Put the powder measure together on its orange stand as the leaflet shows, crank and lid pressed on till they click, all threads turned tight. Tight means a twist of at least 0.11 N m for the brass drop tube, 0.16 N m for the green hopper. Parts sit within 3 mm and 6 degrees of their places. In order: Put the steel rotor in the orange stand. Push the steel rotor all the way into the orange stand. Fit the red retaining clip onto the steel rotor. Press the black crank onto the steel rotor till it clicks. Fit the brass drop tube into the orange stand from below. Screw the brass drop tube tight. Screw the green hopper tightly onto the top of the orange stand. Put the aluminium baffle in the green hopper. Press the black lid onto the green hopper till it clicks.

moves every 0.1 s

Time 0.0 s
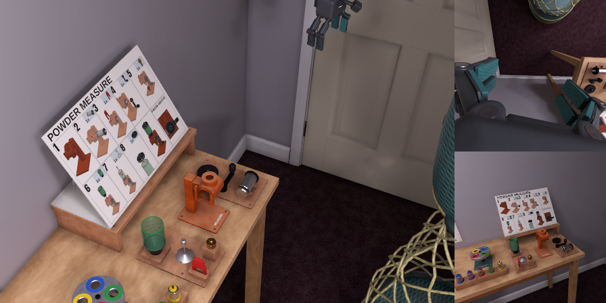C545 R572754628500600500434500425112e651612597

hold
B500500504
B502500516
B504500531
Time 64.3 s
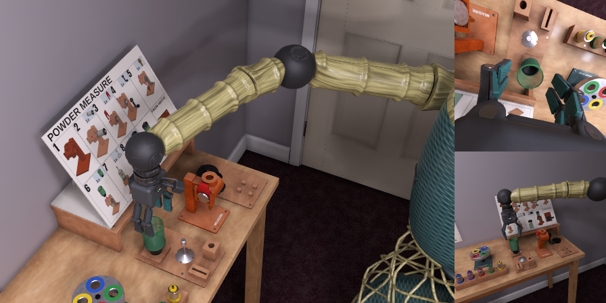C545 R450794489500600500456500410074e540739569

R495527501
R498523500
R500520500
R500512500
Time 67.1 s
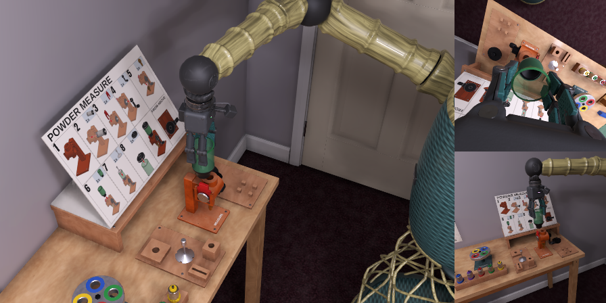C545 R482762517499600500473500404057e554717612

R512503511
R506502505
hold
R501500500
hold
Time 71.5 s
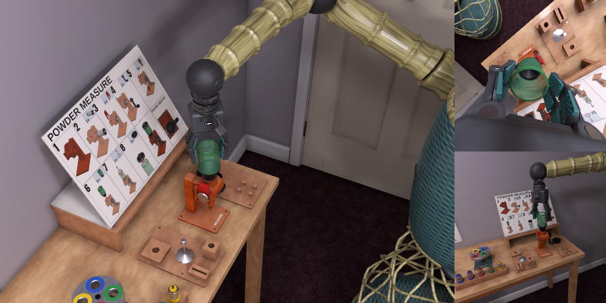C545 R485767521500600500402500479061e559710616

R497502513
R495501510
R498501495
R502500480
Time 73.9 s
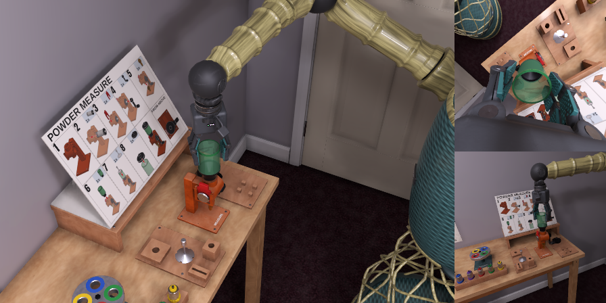C545 R486768521500600500402500479062e559710617

R494499515
R494499502
R498500487
R502500477
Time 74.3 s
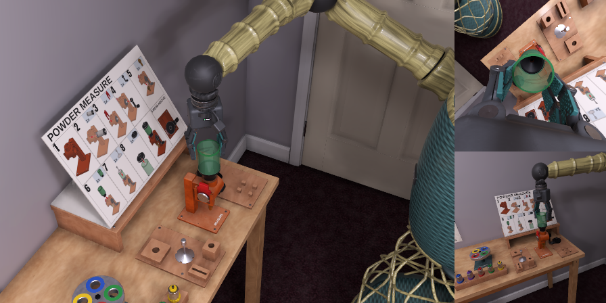C545 R484768524500600500402500479062e559711618

R503500473
R504500475
R505500484
R506500497
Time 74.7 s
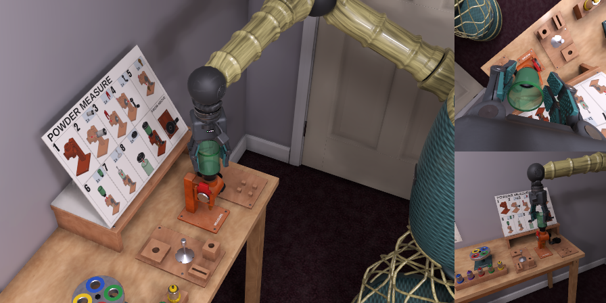C545 R486768514500600500402500479061e557709612

R503500511
R498499522
R496499526
R496499524
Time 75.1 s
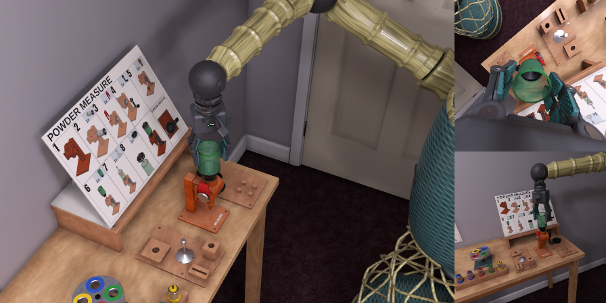C545 R486768522500600500402500479062e559710617

R495499515
R494499502
R497499488
R502500477
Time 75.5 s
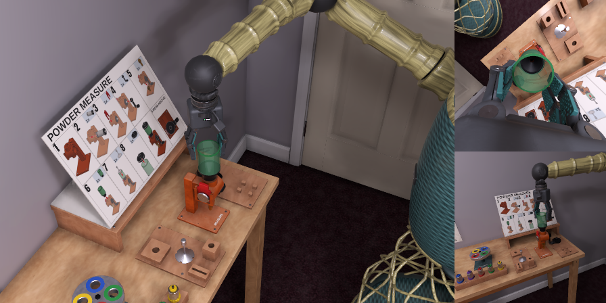C545 R484768524501600500402500479062e559710618

R504500473
R503500474
R501500483
hold
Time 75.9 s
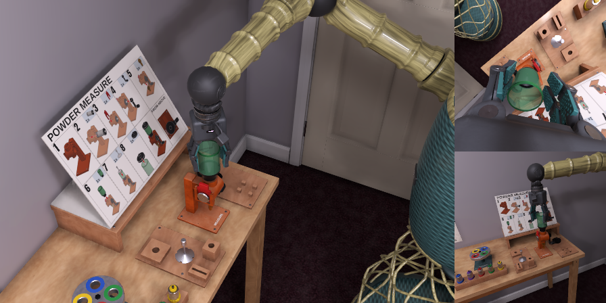C545 R486768514501600500402501479062e557710611

hold
hold
R502499500
R505499503
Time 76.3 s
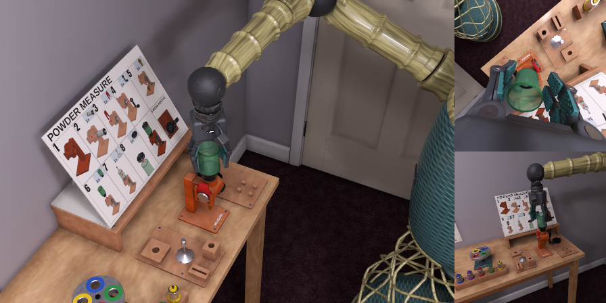C545 R487768514501600500402501479061e557709611

R503500512
R498500521
R496499526
R496499525
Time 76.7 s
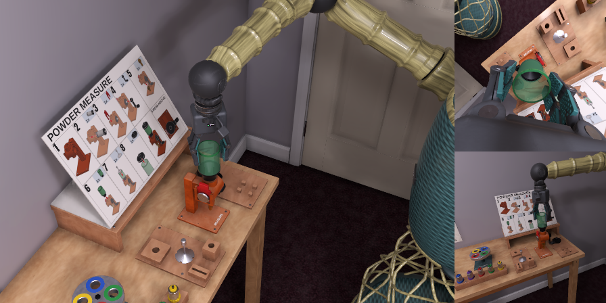C545 R486768521500600500402500479062e559710617

R494499515
R494499502
R498500488
R502501477
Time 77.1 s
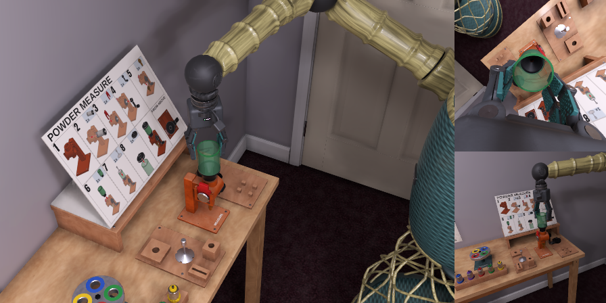C545 R484768524500600500402500479062e559710618

R503500473
R504500474
R505500485
R506500497
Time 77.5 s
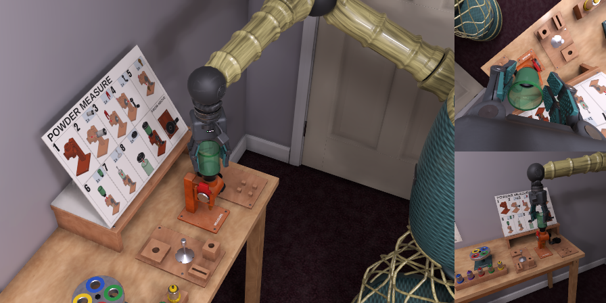C545 R486768514500600500402501479061e557709611

R503500511
R498499521
R496499526
R496499525
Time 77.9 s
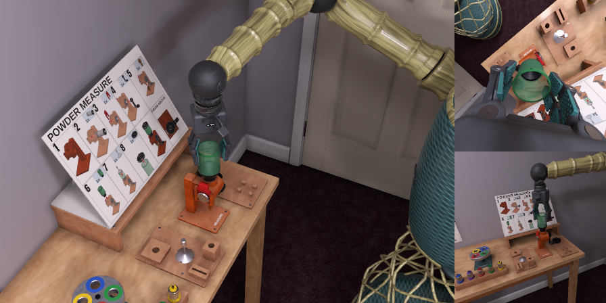C545 R486768522500600500402500479061e559710617

R494499515
R494499502
R498500488
R502500477
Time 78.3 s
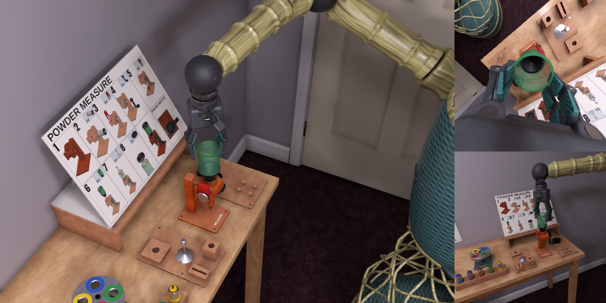C545 R484768524500600500402500479062e559710618

R503500473
R504500474
R505500484
R506500497
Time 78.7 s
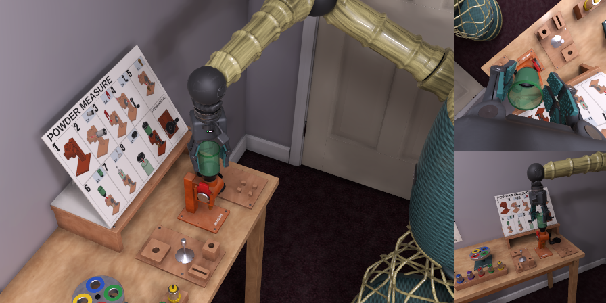C545 R486768514500600500402501479061e557709611

R503500512
R498499522
R496499526
R496499524
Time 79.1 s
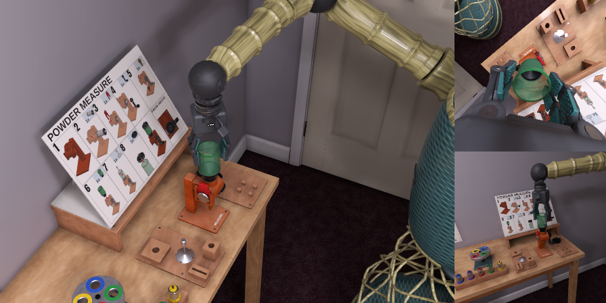C545 R486768522500600500402500479061e559710617

R495499514
R494499502
R497499488
R502500478
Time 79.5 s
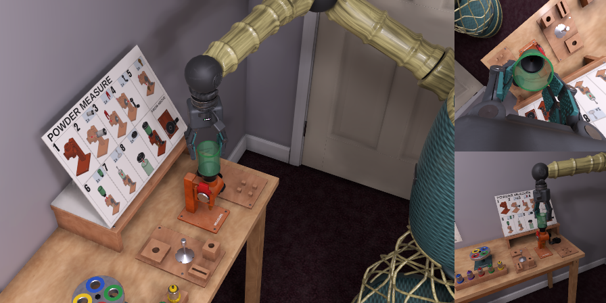C545 R484768524500600500402500479062e559710618

R504500472
R504500473
R506500482
R507500494
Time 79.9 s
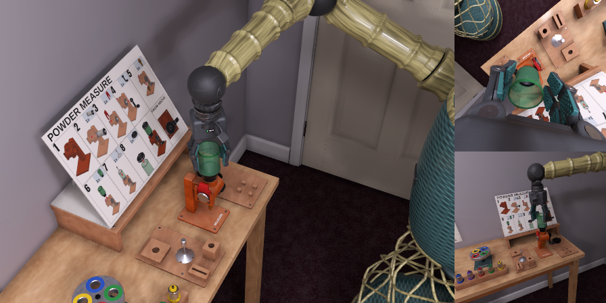C545 R487768515500600501402500479061e558709611

R503500511
R497499523
R496499528
R496499525
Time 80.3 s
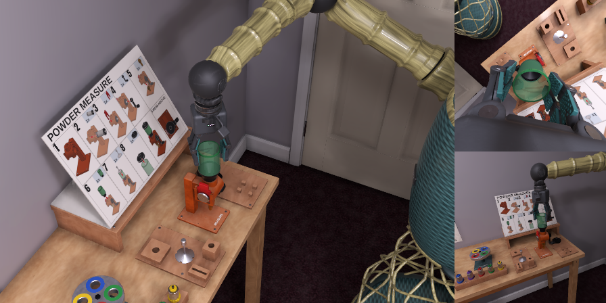C545 R486768521500600500402500478062e559710617

R498500512
R501500498
R501500487e495502491
R501500485
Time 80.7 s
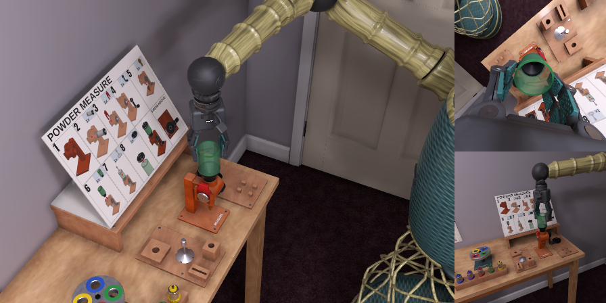C545 R485768522500600500402500479061e559710618

R501500491
hold
hold
R500500500500500500492
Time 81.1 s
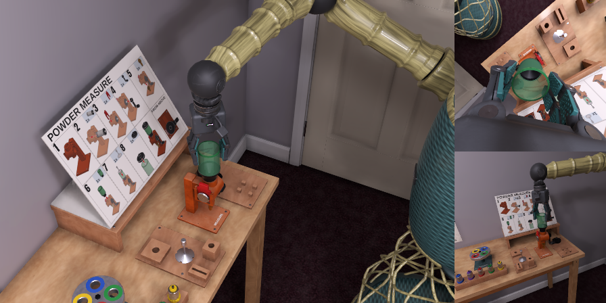C545 R486768520500600500402500479061e559710616

hold
hold
hold
hold
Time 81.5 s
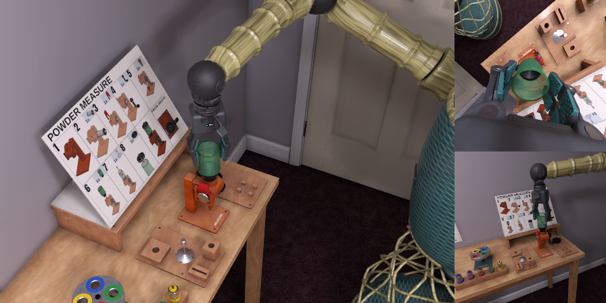C545 R486768520500600500402500479058e558710616

hold
R500500499
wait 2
R500500499500506500500
R500500499500512500500
